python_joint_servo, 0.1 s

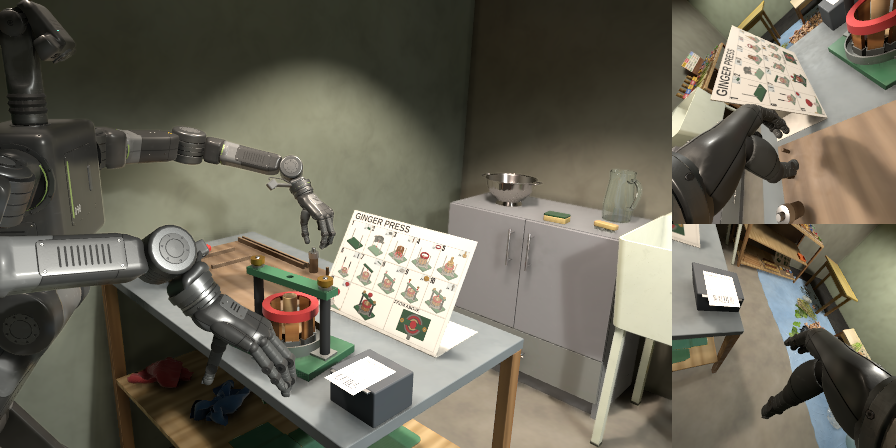R joints 66 89 -76 122 -126 56 -125, 401 -404 991, 0 0 -100, 99 -17 0, 96, tips 15 -12 123, 21 106 124, 4 106 125, -13 107 122, -28 104 102. L joints 83 54 -96 65 119 -49 -48, 573 359 947, -1 0 -100, -71 71 0, 44, tips 15 -17 124, 23 -76 125, 7 -76 125, -10 -41 66, -21 -39 60. Torso joints 359. Base. Camera 435 -1117 1434, 13 95 -28, 99 -13 1
right.servo_j([1.151, 1.555, -1.330, 2.137, -2.195, 0.986, -2.185])
right.gripper.move(0.096)
right.move_thumb(0.015, -0.012, 0.123)
right.move_index(0.021, 0.106, 0.124)
right.move_middle(0.004, 0.106, 0.125)
right.move_ring(-0.013, 0.107, 0.122)
right.move_little(-0.028, 0.104, 0.102)
left.servo_j([1.443, 0.950, -1.677, 1.128, 2.071, -0.850, -0.830])
left.gripper.move(0.044)
left.move_thumb(0.015, -0.017, 0.124)
left.move_index(0.023, -0.076, 0.125)
left.move_middle(0.007, -0.076, 0.125)
left.move_ring(-0.010, -0.041, 0.066)
left.move_little(-0.021, -0.039, 0.060)
torso.move(0.359)
base.move(0.000, 0.000, 0.000)

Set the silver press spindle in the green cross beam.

right.servo_j([1.150, 1.554, -1.331, 2.136, -2.196, 0.985, -2.185])
left.servo_j([1.363, 0.966, -1.617, 0.968, 2.109, -0.850, -0.911])
left.move_little(-0.022, -0.039, 0.060)
